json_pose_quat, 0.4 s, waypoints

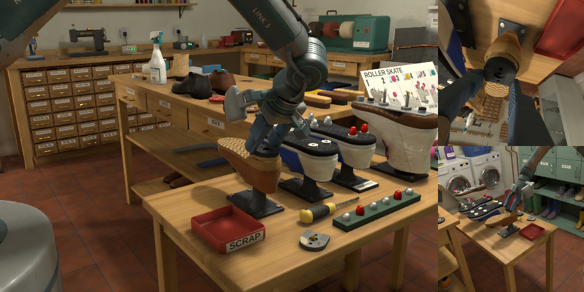R 617 -163 167, 23 57 -79, -91 42 4, 50. Camera -144 -575 447, 79 53 -31, 55 -84 -3
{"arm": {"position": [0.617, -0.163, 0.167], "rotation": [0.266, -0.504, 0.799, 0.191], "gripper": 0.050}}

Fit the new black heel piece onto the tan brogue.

{"arm": {"gripper": 0.062}}
